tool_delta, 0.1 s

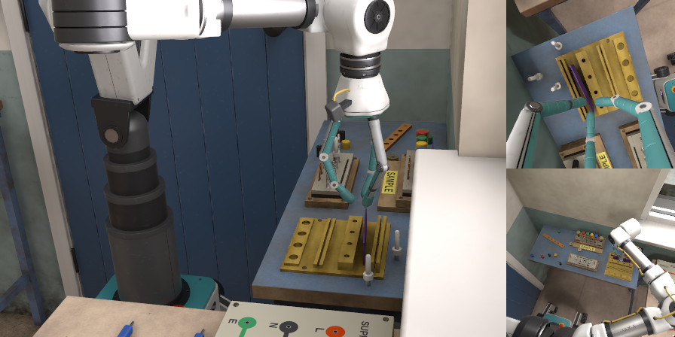R 140 483 948, 0 100 0, -42 0 91, 17, tips 0 -15 200, 13 7 199, -13 7 199. Base. Camera 569, -3 41 91, 100 7 0

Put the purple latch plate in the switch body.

R507477515501500512500t500500500i500499501m500500500 B500500500
